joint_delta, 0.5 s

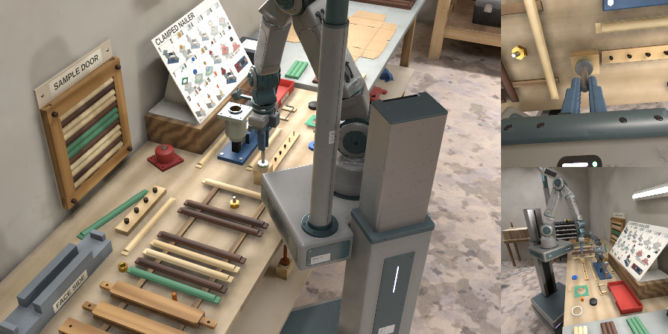R joints -60 21 -34 141 29 24 -46, 331 155 135, 0 0 -100, 74 -68 0, 11. Torso joints 532. Base. Camera -1114 654 1179, 77 -24 -59, -31 -95 -1

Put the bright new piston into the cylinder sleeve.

R385379380425305666676489 B500500500
